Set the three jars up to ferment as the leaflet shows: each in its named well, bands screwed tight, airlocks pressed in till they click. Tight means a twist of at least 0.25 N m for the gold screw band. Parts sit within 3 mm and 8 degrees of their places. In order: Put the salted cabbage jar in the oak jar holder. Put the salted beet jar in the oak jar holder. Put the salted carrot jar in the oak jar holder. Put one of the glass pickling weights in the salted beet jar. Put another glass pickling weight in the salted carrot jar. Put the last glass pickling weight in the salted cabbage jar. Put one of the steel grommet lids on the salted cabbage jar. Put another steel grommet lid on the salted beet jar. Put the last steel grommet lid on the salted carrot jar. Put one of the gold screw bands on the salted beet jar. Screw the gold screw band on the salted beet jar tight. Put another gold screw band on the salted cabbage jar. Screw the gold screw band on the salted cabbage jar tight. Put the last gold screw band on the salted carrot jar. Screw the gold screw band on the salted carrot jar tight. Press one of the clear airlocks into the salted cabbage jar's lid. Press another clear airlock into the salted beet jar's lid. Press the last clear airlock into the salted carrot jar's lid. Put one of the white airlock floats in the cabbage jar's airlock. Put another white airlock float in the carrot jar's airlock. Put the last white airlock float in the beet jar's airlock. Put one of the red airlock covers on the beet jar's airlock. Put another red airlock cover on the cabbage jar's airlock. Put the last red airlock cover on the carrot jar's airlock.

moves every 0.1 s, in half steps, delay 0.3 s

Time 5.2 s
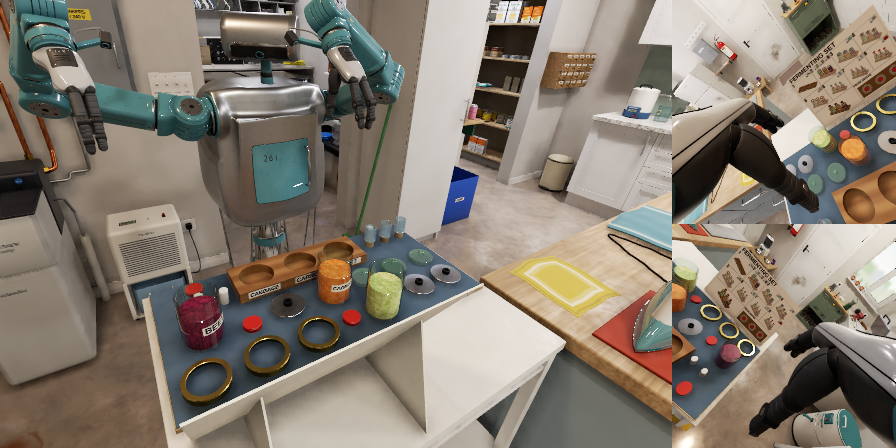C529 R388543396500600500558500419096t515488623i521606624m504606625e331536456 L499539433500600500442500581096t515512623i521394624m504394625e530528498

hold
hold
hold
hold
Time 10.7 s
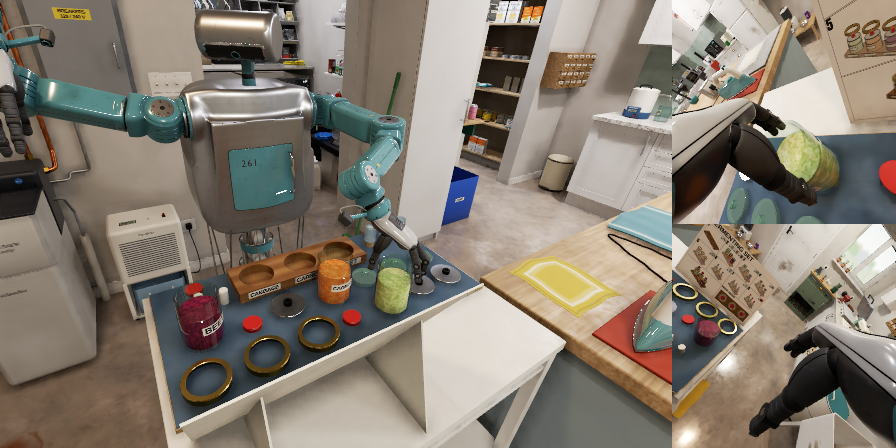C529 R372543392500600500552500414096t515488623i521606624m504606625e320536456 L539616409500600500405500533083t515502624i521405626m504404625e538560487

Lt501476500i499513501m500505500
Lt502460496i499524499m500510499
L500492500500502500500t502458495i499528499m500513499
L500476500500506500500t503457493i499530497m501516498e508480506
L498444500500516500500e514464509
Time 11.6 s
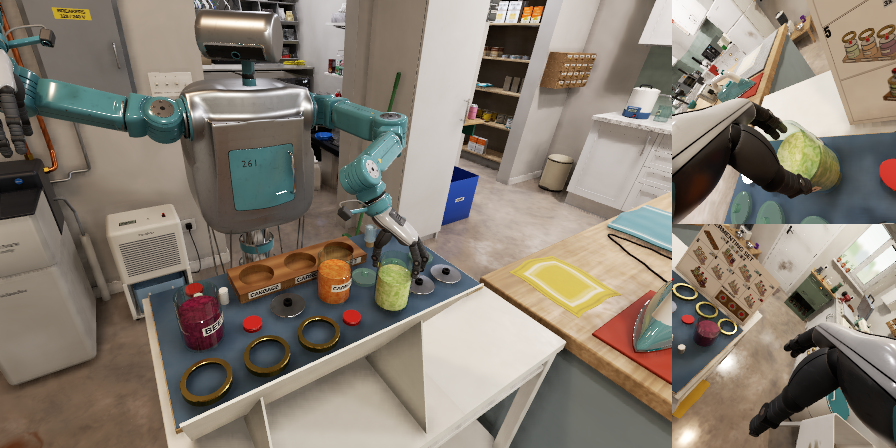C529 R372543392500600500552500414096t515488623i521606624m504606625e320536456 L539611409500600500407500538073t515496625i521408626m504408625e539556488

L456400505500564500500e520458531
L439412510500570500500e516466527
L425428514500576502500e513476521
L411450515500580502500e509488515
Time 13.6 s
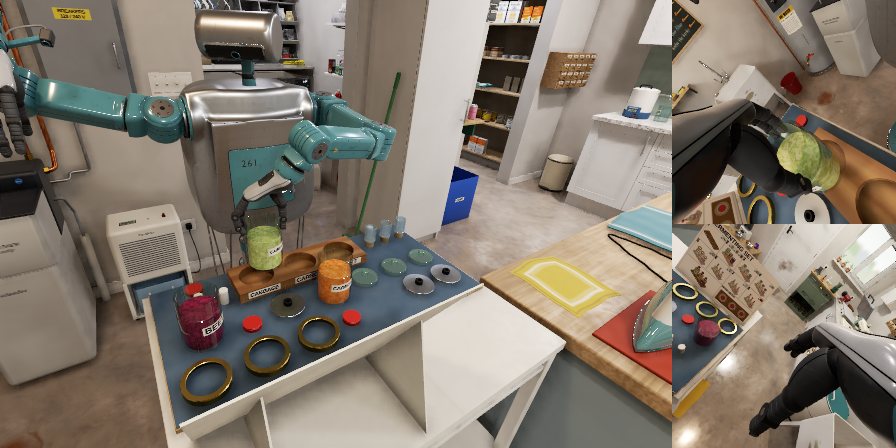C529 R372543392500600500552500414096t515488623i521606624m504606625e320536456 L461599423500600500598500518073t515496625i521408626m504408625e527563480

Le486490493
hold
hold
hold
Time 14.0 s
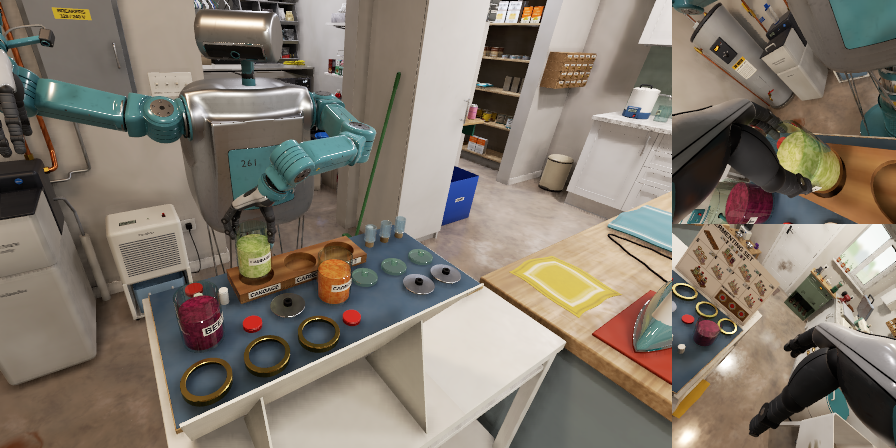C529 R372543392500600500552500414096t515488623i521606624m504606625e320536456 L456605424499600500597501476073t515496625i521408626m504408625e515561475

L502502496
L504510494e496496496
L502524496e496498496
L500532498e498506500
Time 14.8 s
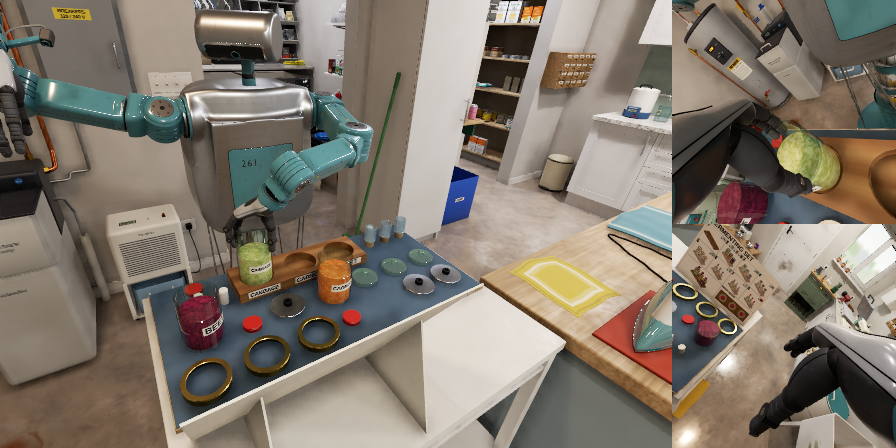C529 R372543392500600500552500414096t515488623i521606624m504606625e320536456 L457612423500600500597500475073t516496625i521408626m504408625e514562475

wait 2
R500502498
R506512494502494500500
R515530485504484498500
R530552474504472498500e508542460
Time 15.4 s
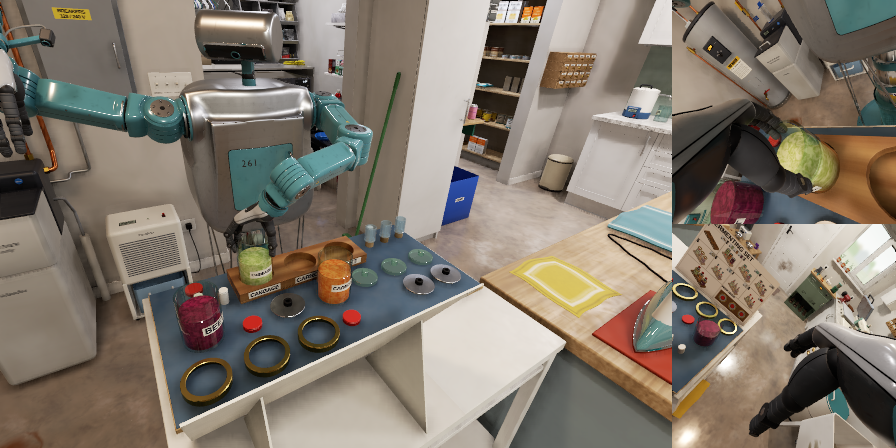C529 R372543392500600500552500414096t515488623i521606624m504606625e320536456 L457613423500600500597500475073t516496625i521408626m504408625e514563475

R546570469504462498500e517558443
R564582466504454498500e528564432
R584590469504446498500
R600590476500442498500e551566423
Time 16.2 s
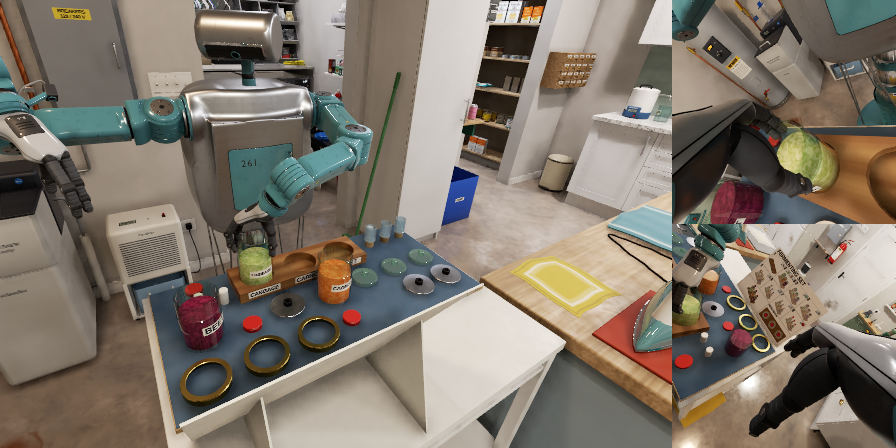C529 R392567383501600505586502449096t515488623i521606624m504606625e329555436 L457613423500600500597500475073t516496625i521408626m504408625e514563475

R562530508496470498500e538520474
R534516504498484500500
hold
hold
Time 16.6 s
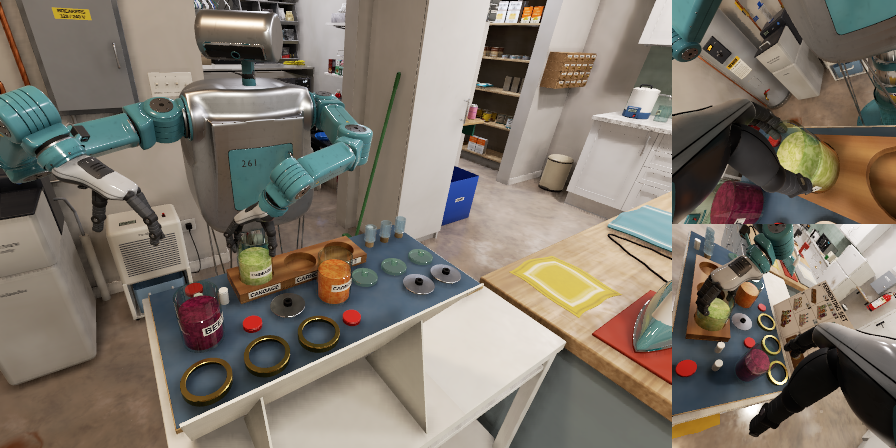C529 R413581383500600501599501486096t515488623i521606624m504606625e342564424 L457613423500600500597500475073t516496625i521408626m504408625e514563475

R514512499 L500498500t501462494i499527498m501514499
R530528496 L500500500t500482500i499512501m500506500
R549548493 L500502500t500501500i500499500m500499500
R559562489
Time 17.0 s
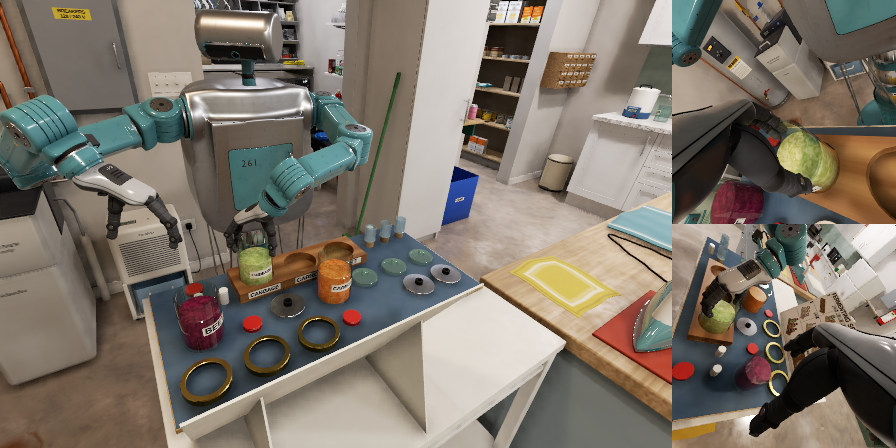C529 R418583383499600500600501493096t515488623i521606624m504606625e345565422 L457613423500600500597500475073t516496625i521408626m504408625e514563475

R563572490 Lt500501500i500498500m500498500
R559572491 L500498498t500501500i500498500m500498500
R547556493 L500488500t500503500i500497500m500496500
R530540496 L500474500t500509499i500494500m500491500
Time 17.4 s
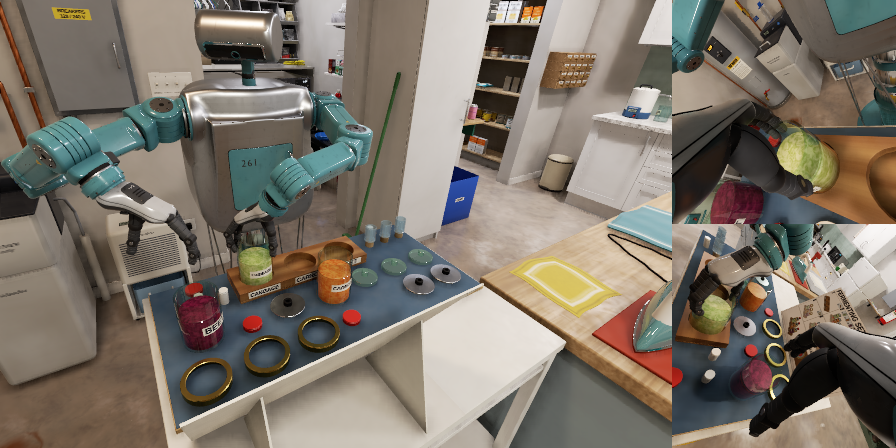C529 R427592382499600500600501493096t515488623i521606624m504606625e350570420 L457614423500600500597500475077t516499625i522406626m504407625e514563475

R514520499 L502460500t500512499i499492500m500489500
L504450502500498500500i499492499
L522450507500482500500
R500500500 L547456517500466500500e576472531
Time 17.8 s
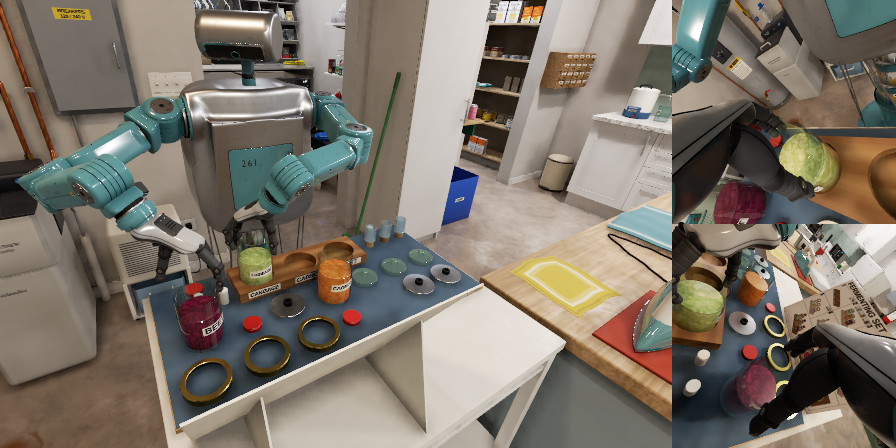C529 R437605380499600501600501493096t515488623i521606624m504606625e358576418 L457610423500600500597500475090t516505624i522400626m504400626e514561475

L577470525500462500500e595478546
L594486532502466500500e599488560
L600498532502470500500e590498565
L602500532500474500500e582500571
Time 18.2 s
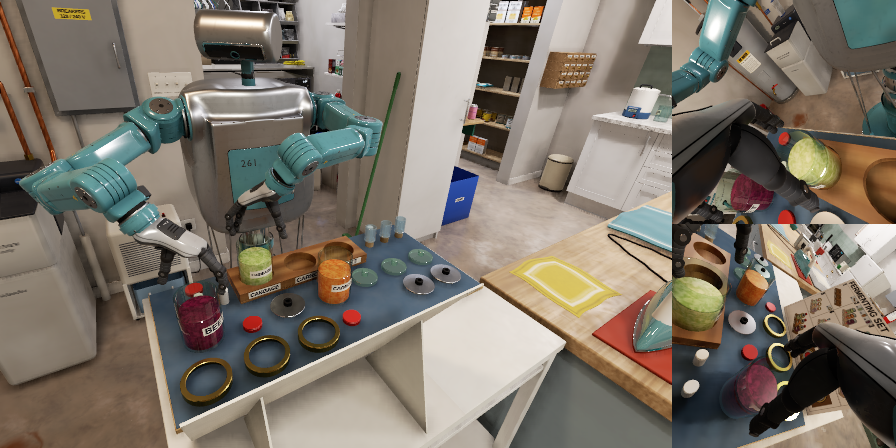C529 R437605380500600500600500492096t515488623i521606624m504606625e357576418 L461601424500600499599500488096t516512623i521394624m504394625e523557478

L602504534500476500500e574504574
L602506534502476500500e564504574
L602510532502478500500e554506571
L602512532502480500500e548506573
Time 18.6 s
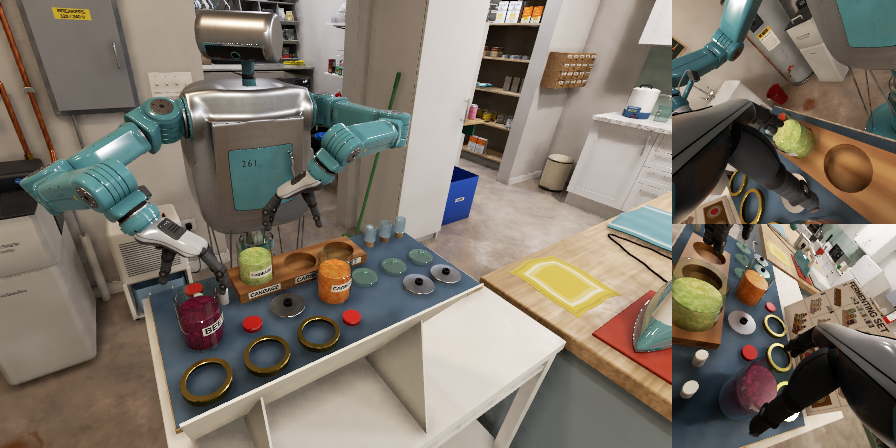C529 R438605380500600500600500492096t515488623i521606624m504606625e357576418 L485599432500600499599500513096t516512623i521394624m504394625e546555495

L602512534500478500500e542506571
L602512534500478500500e536506570
L600514532500478500500e530506568
L600516532502478500500e524506566
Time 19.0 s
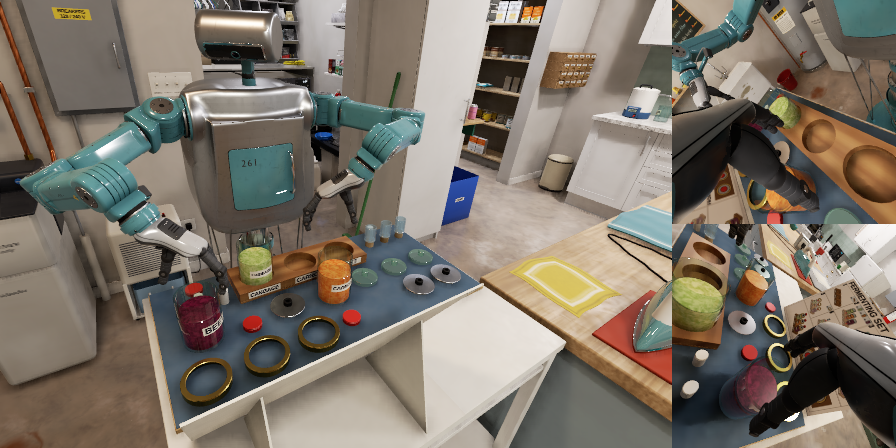C529 R438605380500600500600500492096t515488623i521606624m504606625e357576418 L504601438500600500596500527096t516512623i521394624m504394625e555556507

L600520532502476500500e520506563
L600520532500474500500
L600526532500470498500
L594528530500466498500
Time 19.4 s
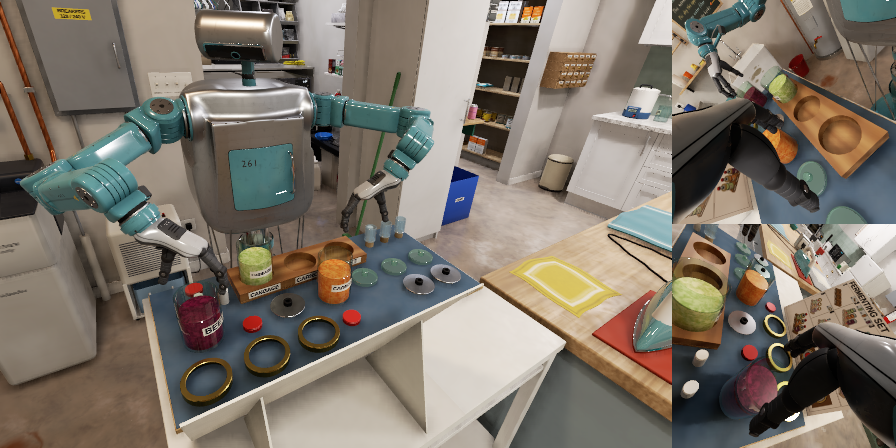C529 R438605380500600500600500492096t515488623i521606624m504606625e357576418 L526604444500600500590501543096t516512623i521394624m504394625e562558522

L571528522500466500500
L543524515500468500500
L520516507502480498500
hold
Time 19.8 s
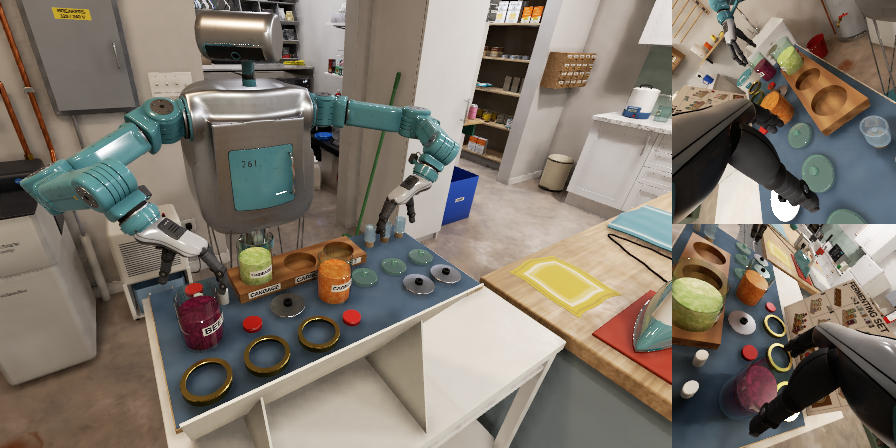C529 R438605380500600500600500492096t515488623i521606624m504606625e357576418 L547609451500600500579500562096t516512623i521394624m504394625e565560534

L500500498500500500500
hold
hold
hold
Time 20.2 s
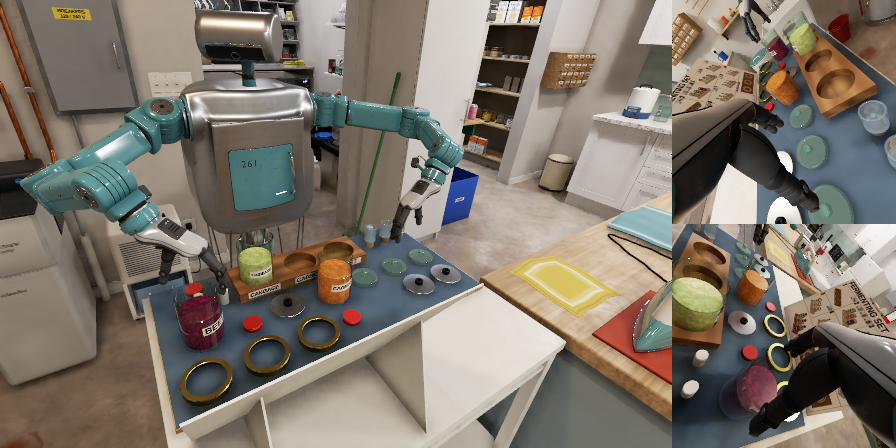C529 R438605380500600500600500492096t515488623i521606624m504606625e357576418 L553613453500600500568500573096t516512623i521394624m504394625e566561539

hold
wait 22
R500514500
R500526500
R500538500
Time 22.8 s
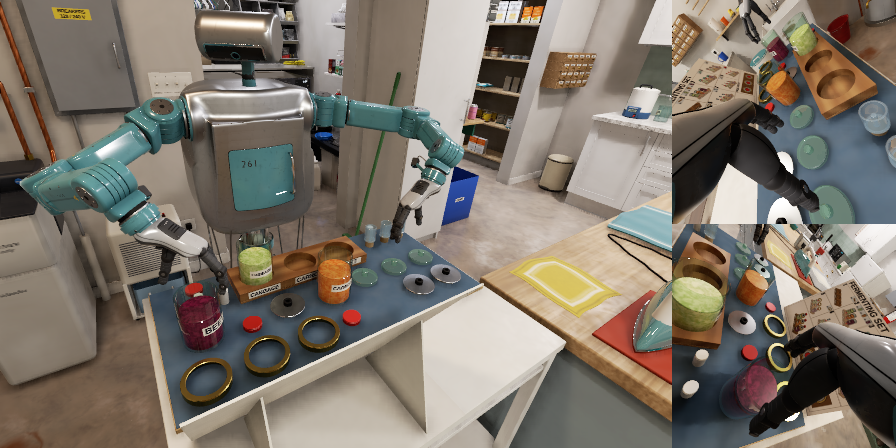C529 R438605380500600500600500492096t515488623i521606624m504606625e358576418 L553613453500600500569500573096t516512623i521394624m504394625e566561539

R500542500
R500538500
R500528500e494502506
R500516500
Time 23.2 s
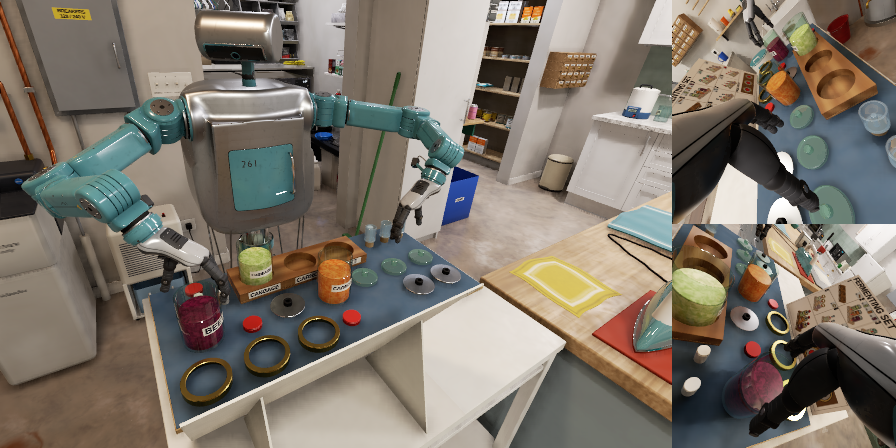C529 R438611380500600500600500492096t515488623i521606624m504606625e357578418 L553613453500600500569500573096t516512623i521394624m504394625e566561539

R500506500
hold
hold
R500498500
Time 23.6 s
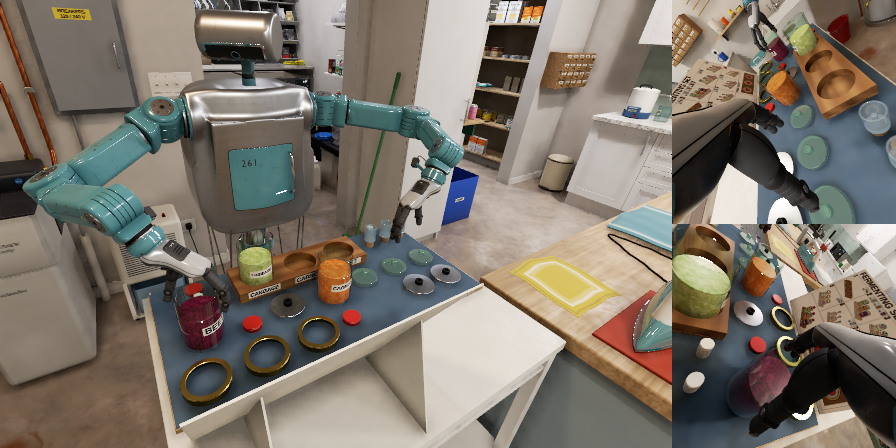C529 R438616380500600500600500492096t515488623i521606624m504606625e356579419 L553613453500600500569500573096t516512623i521394624m504394625e566561538

hold
hold
R500498500
hold
hold
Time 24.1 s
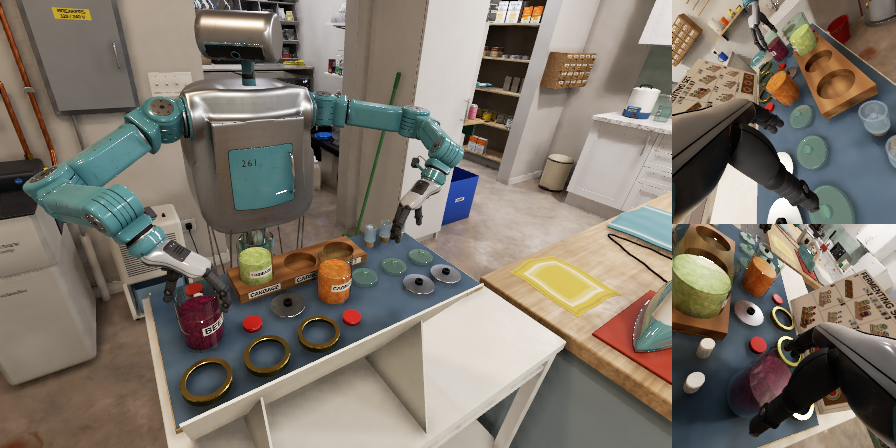C529 R438616380500600500600500492096t515488623i521606624m504606625e356579419 L553613453500600500569500573096t516512623i521394624m504394625e565561538

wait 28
Rt500505501i500495501m500494500
Rt500511501i500489501m500489500
Rt500511501i500488501m500488500
Rt500512500i500488500m500488500
Rt500512500i500489500m500488500
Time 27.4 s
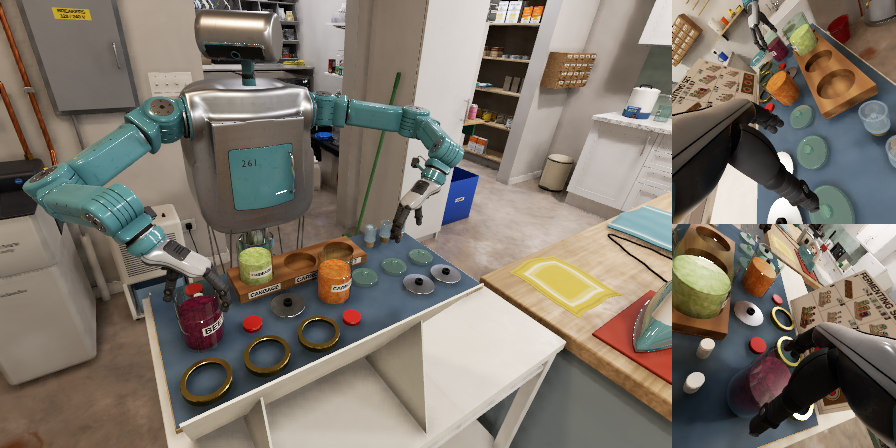C529 R438616380500600500600500492096t515489623i521604625m504605625e356579419 L553613453500600500569500573096t516512623i521394624m504394625e566561538

R500500500t500508501i500496501m500499500
Rt501523500i499487501m500495500
Rt502539496i499476499m500489499
R502490500500502500500t502541495i499473499m500487499
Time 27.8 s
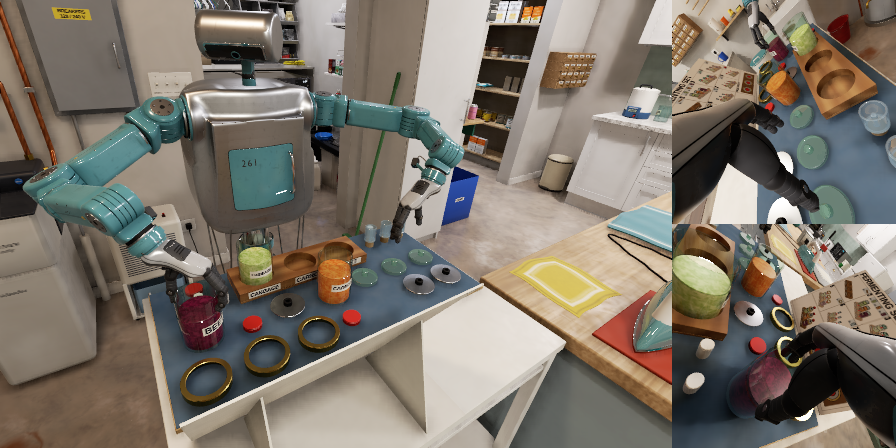C529 R438616380500600500600500493075t515501624i521592625m504592625e357579419 L553613453500600500569500573096t516512623i521394624m504394625e566561538

R504474500500506500500t502542493i499470497m501483498 L500500500
R522448507498510498500
R547426521498514498500
R570414534500516498500t503543492
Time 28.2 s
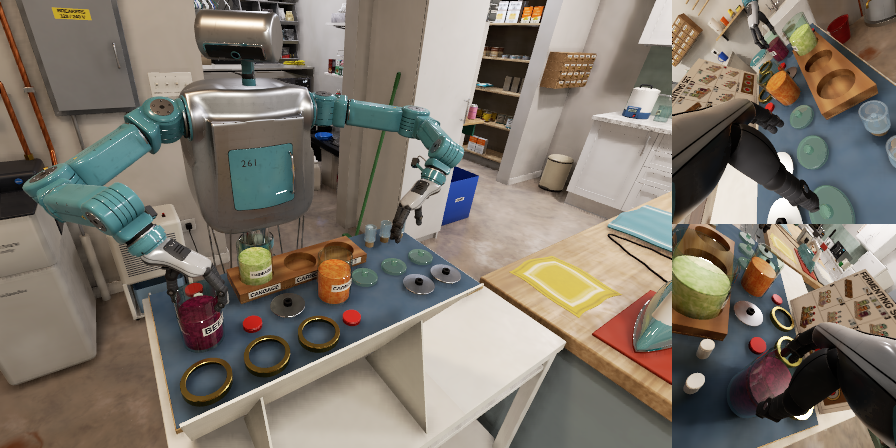C529 R438615380499600501600501491073t515504625i521592626m504593625e357579419 L553613453500600500569500573096t516512623i521394624m504394625e565561538

R580422543500516500500
R583434549500514500500
R583442555500514500500
R585448561500514498500
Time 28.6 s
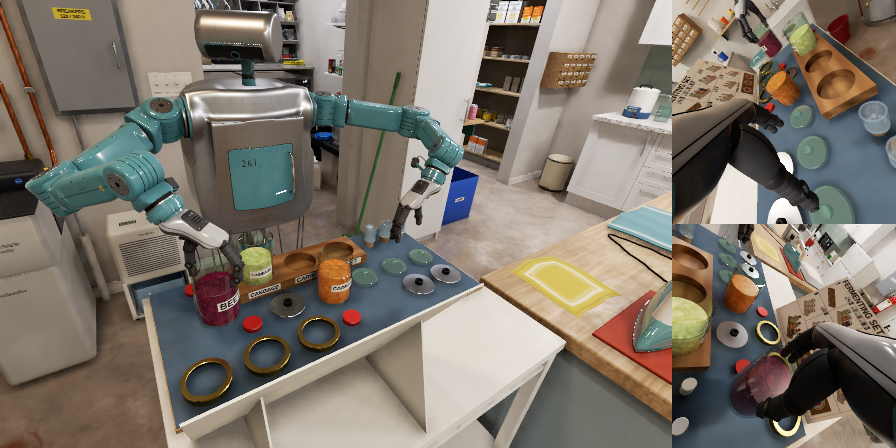C529 R449601385500600500598500481072t515504625i522591626m504592625e362576416 L553613453500600500569500573096t516512623i521394624m504394625e565561539

R584452567500512498500
R580460571500510498500
R578462575500512498500
R576468579500512500500
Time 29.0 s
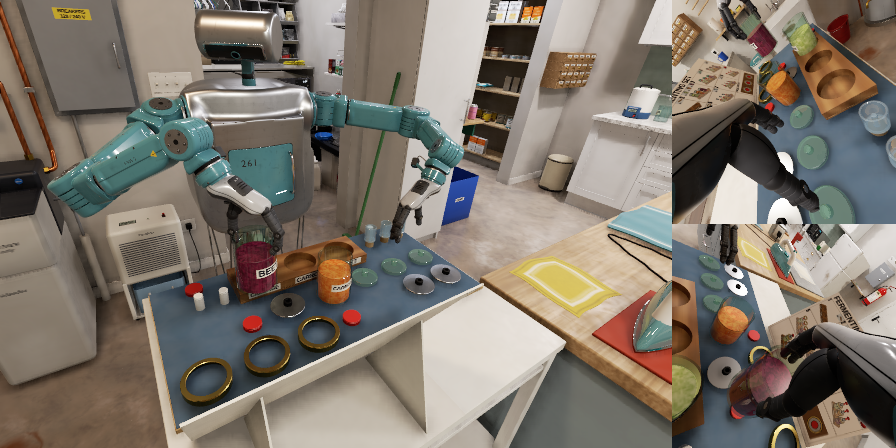C529 R467590396500600500596500471072t515504625i522591626m504592625e377573411 L553613453500600500569500573096t516512623i521394624m504394625e566561538

R573474584500512500500
R571480588500512500500e587480513
R567486592500512498500e585478519
R563496596500512498500e585480525
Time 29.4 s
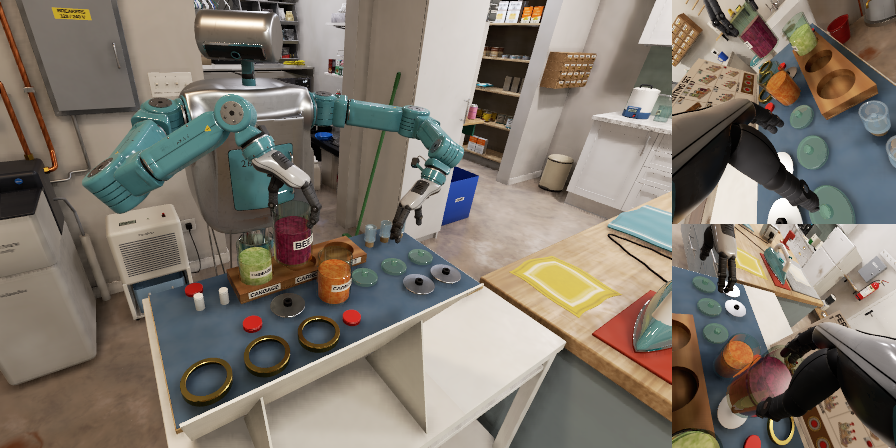C529 R483583412500600500593500463072t515504625i522591626m504592625e395570410 L553613453500600500569500573096t516512623i521394624m504394625e566561538

R556508597500512500500e577472527
R550522597500514500500e570474528
R543536593500516500500e564476532
R533558582500516500500e556500533
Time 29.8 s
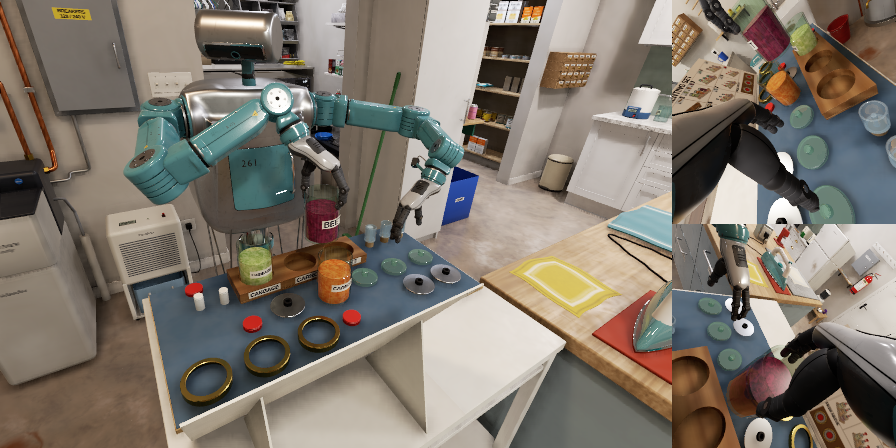C529 R498582432500600500589500454072t515504625i522591626m504592625e414566414 L553613453500600500569500573096t516512623i521394624m504394625e566561538

R524578566500516498500e542524531
R513582545500514498500e527540524
R507564522500510500500e513534515
R501540510e504522508
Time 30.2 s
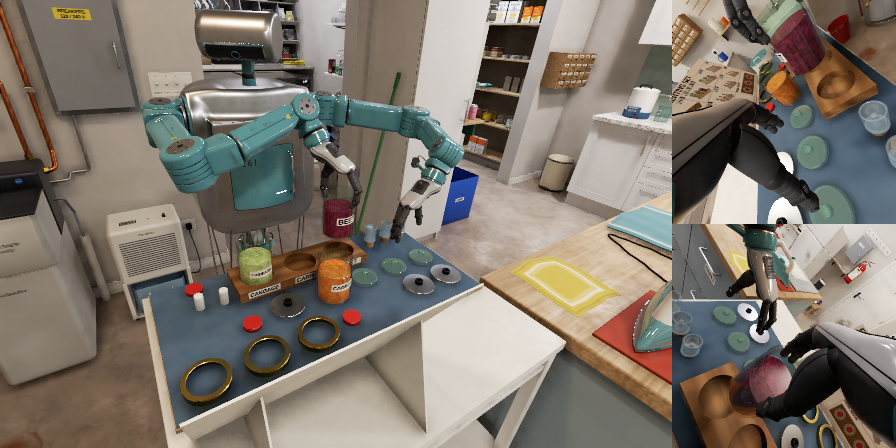C529 R506592450500600500583500444072t516504625i522591626m504592625e428562420 L553613453500600500569500573096t516512623i521394624m504394625e566561538

Re500510502
hold
hold
hold
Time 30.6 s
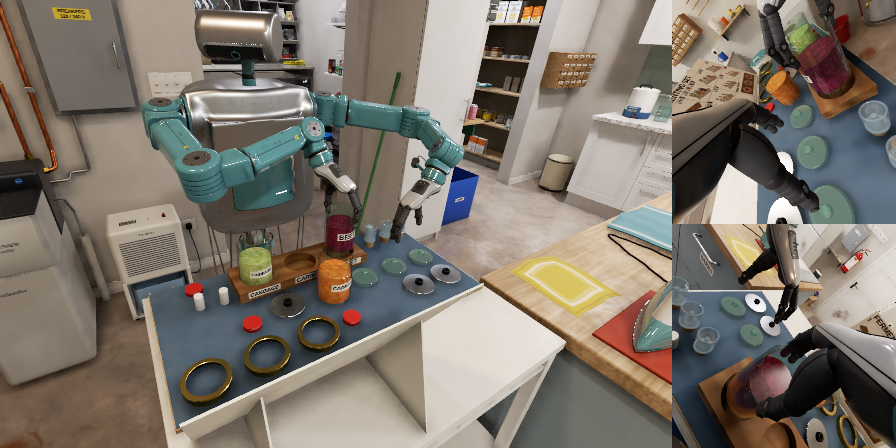C529 R508605455500600500579500439072t516504625i522591626m504592625e432569424 L553613453500600500569500573096t516512623i521394624m504394625e566561538

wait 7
R500502500
R500510502
R500524502
R500534502
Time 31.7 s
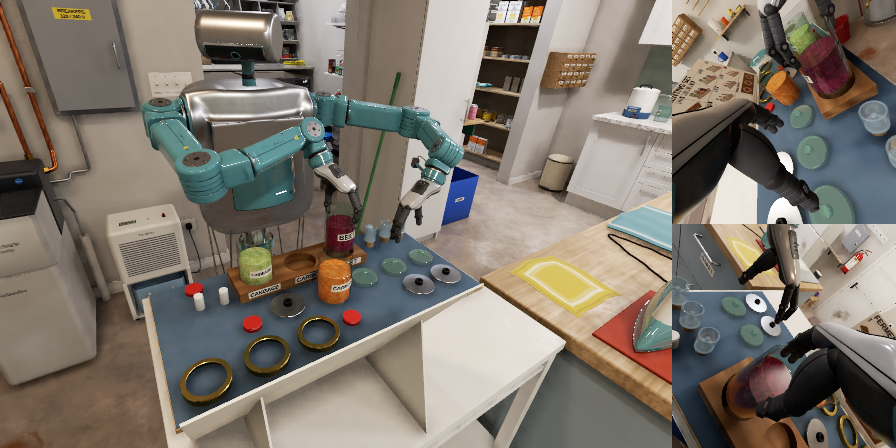C529 R508605455500600500580500439072t516504625i522591626m504592625e432569424 L553613453500600500569500573096t516512623i521394624m504394625e566561539

R500534500
R500526500
R500512500
hold
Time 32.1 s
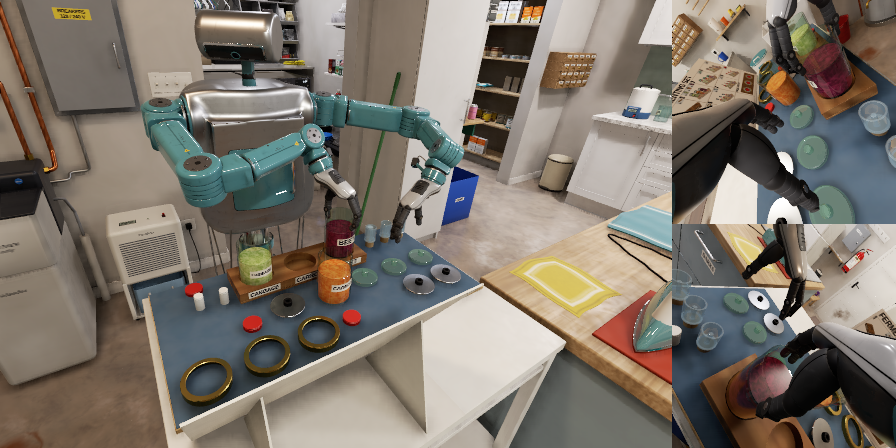C529 R508611455500600500580500439072t515504625i522591626m504592625e431573425 L553613453500600500569500573096t516512623i521394624m504394625e566561539

hold
hold
hold
hold
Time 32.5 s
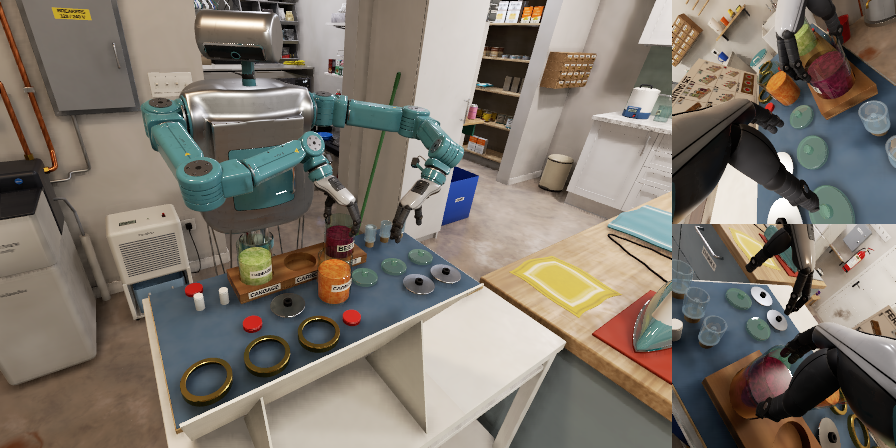C529 R508614455500600500580500440073t515503625i522591626m504592625e431574425 L553613453500600500569500573096t516512623i521394624m504394625e566561539

hold
Rt502535496i499477499m500488499
R500500498t500513500i499491500m500495500
R500498498t500499500i500501500m500501500
R500496500500502500500t500499500i500501500
R500484500t500499500i500502500m500502500
R498472500t500499500i500502500m500502500e502480496
R498458500t500495500i500505500m500505500e504470496
R498450494t500489499i500507500m500510500
R498456464t500488499i499508500m500511500
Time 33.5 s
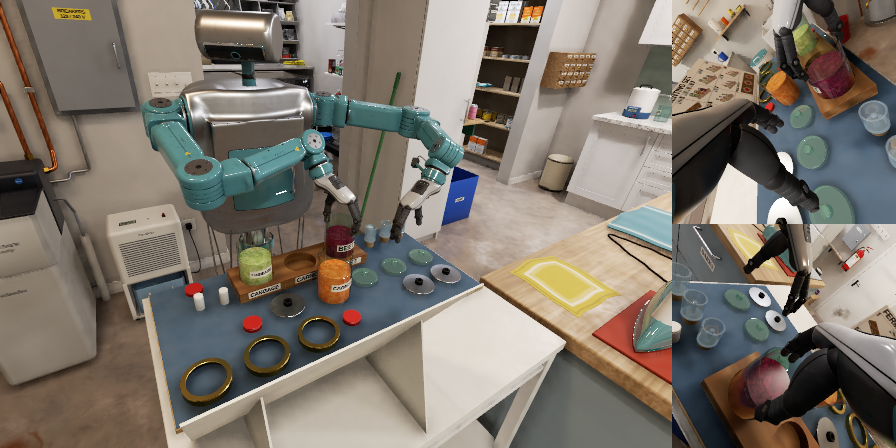C529 R508611455500600500579500439078t516500624i522593626m504594626e431574425 L553613453500600500569500573096t516512623i521394624m504394625e566561539

R496470428i499507499
R494486399500502500500
R492500389i500502499
R493510387500502500500
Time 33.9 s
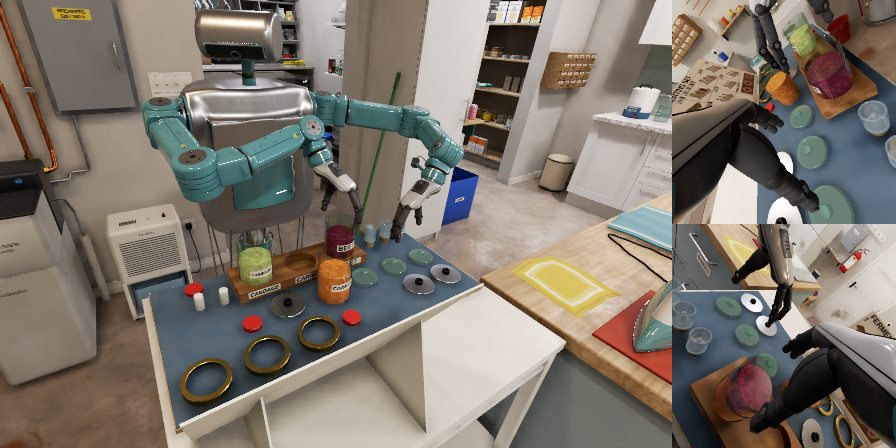C529 R507602450500600500579500439096t515489623i521603625m504605626e430568423 L553613453500600500569500573096t516512623i521394624m504394625e565561538

R492514391
R493516413500502500500e465500484
R495518442
R498512472
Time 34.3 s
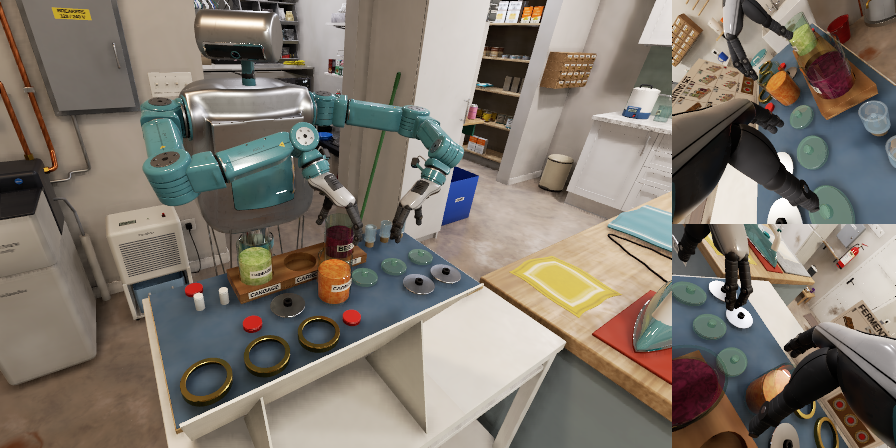C529 R506603427500600500578500438096t515487623i521605624m504606626e420568417 L553613453500600500569500573096t516512623i521394624m504394625e565561539

R500504492
hold
hold
R500500500
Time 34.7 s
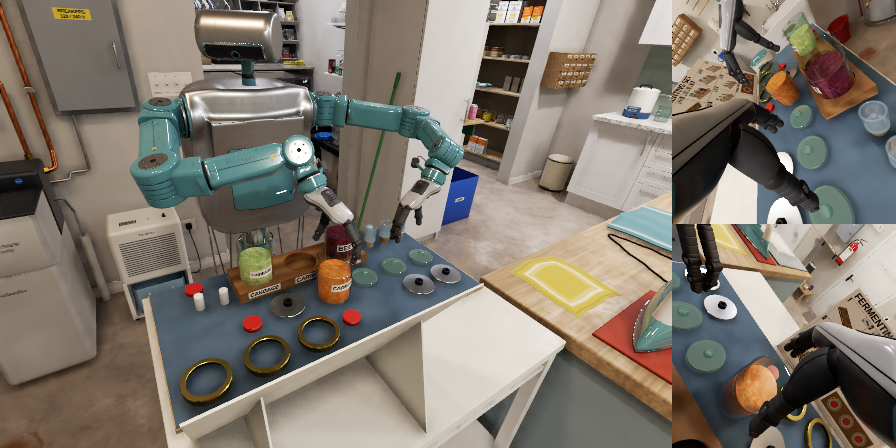C529 R505605416499600500578501437096t515487623i521605624m504606626e415568415 L553613453500600500569500573096t516512623i521394624m504394625e565561539

hold
hold
hold
R500502500
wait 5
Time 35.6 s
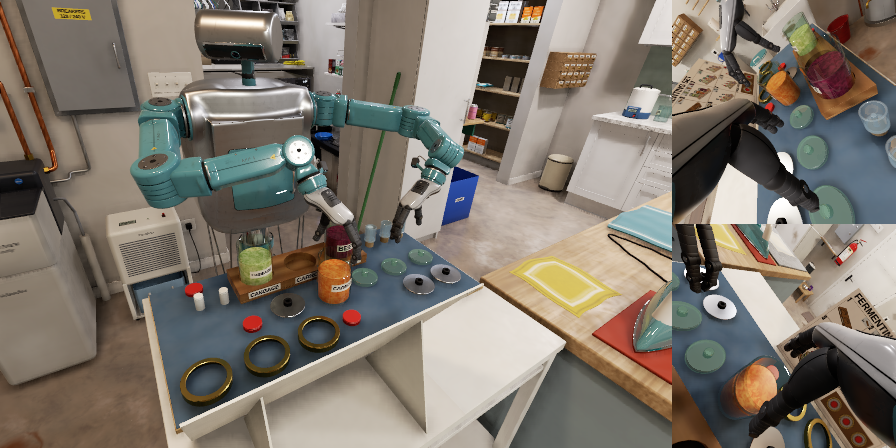C529 R505606416500600500578500437096t515487623i521605624m504606626e415568415 L553613453500600500569500573096t516512623i521394624m504394625e565561539

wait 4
R500512502
R500526502
R500536502
R500538500
R500536500
R500528500
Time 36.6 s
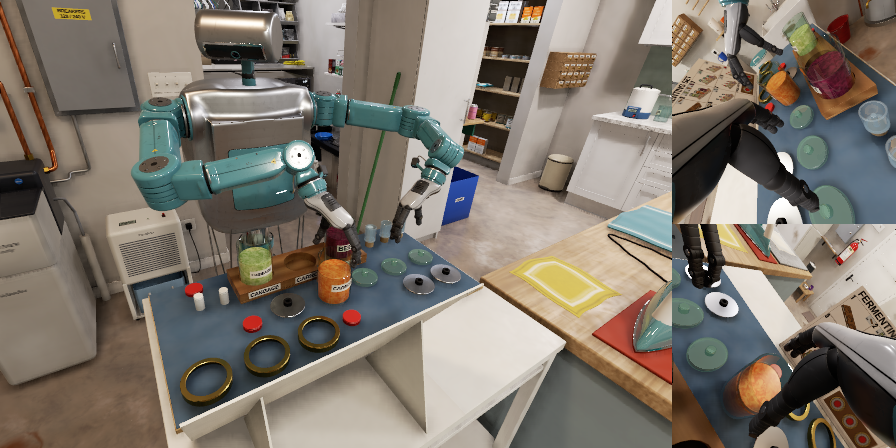C529 R505609417500600500578500437096t515487623i521605624m504606626e415570415 L553613453500600500569500573096t516512623i521394624m504394625e565561539

R500516500
hold
hold
hold
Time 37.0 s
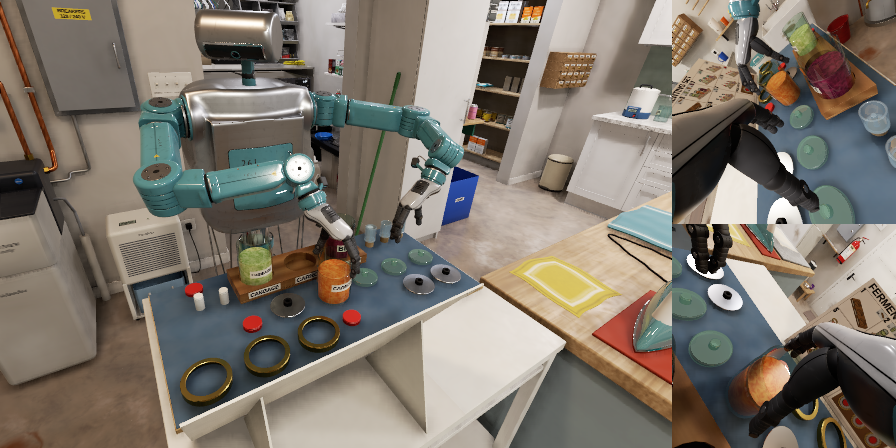C529 R505616417500600500578500437096t515487623i521605624m504606626e414574416 L553613453500600500569500573096t516512623i521394624m504394625e565561539

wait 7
Rt500504502i500499501m500499500
Rt500509502i500489502m500494500
Rt500514502i500484502m500488500
Rt500507501i500486500m500489499
Rt500500501i500503500m500489500
Ri500502500m500498500
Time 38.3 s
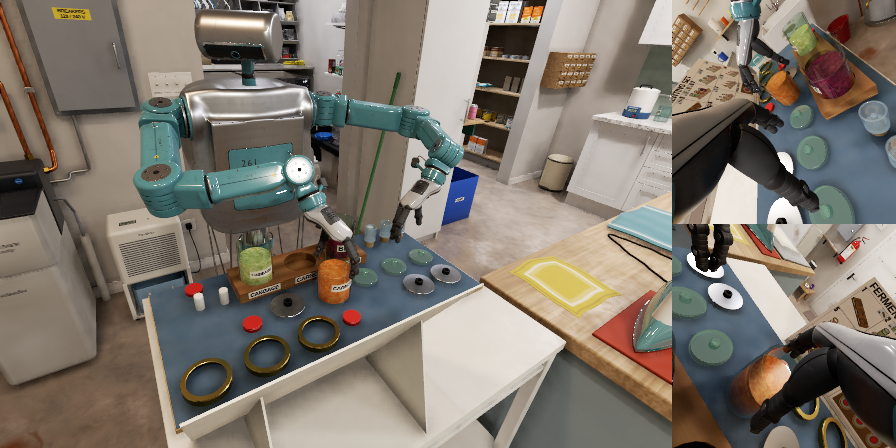C529 R505616417500600500578500437094t515491624i521599626m504603626e414574416 L553613453500600500569500573096t516512623i521394624m504394625e565561539

Rt500518504i499488501m500496500
Rt500534503i499475500m500491500
Rt501544500i499470499m500486499
R500490500m500485499
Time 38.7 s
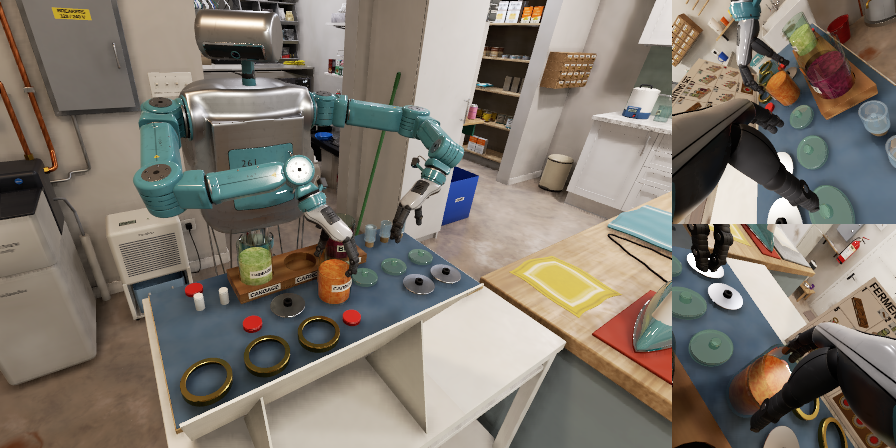C529 R505616417500600500578500437088t516492624i521597626m504594625e414574416 L553613453500600500569500573096t516512623i521394624m504394625e565561539

R500474500t501537497i499469497m501483498
R489446511t501535497m501482498
R474422529e489460485
R455424545e477464483
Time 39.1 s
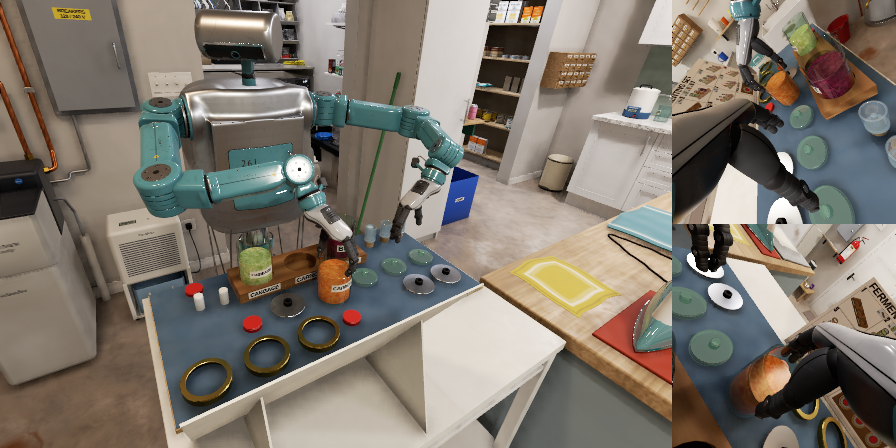C529 R505615417499600500578501437074t516504626i521593626m504593625e414574416 L553613453500600500569500573096t516512623i521394624m504394625e565561539

R438450559500498500500e471480486
R430480568e465498488
R426502572e468510492
R436514562502498500500e474514496
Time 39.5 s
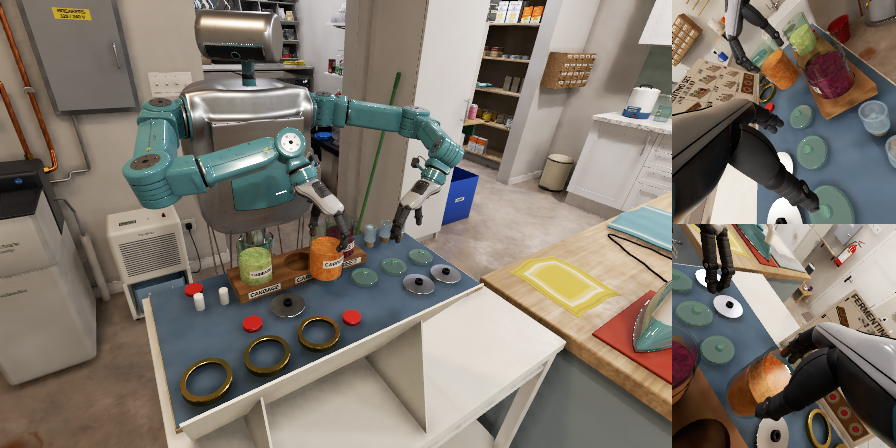C529 R498602424500600500578500438073t515503626i521591626m504592626e412568413 L553613453500600500569500573096t516512623i521394624m504394625e566561539

R455520543e482514499
R477516525e492510500
R491506512500500502500
R498498504
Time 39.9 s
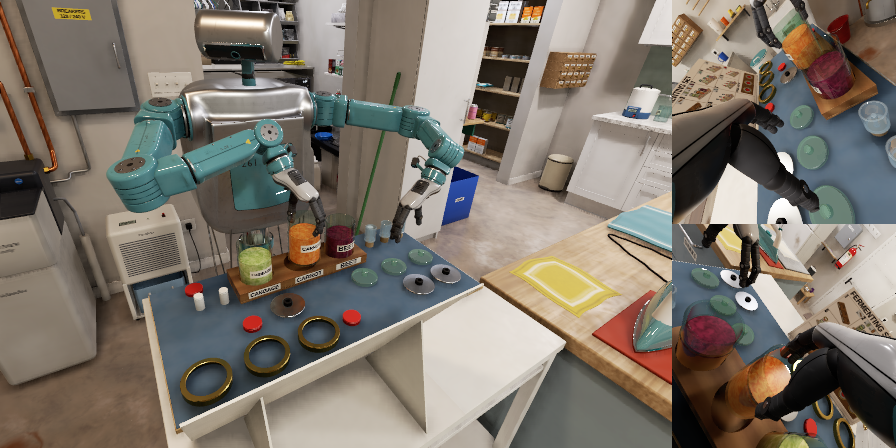C529 R484603437501600500579499439073t516503626i521591626m504591626e405570412 L553613453500600500569500573096t516512623i521394624m504394625e566561539

hold
hold
hold
hold
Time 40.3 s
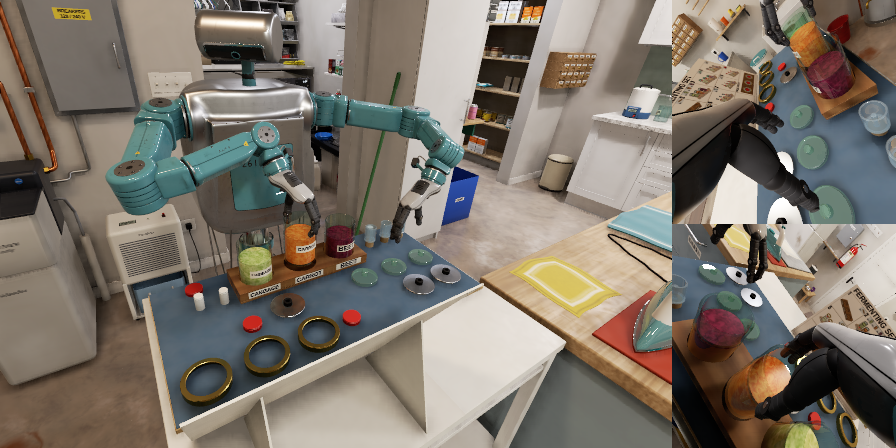C529 R482605439500600500579500439073t516503626i521591626m504591626e404571412 L553613453500600500569500573096t516512623i521394624m504394625e566561539

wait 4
R500502500
R500510500
R500518500
R500520500
R500522500
R500524500
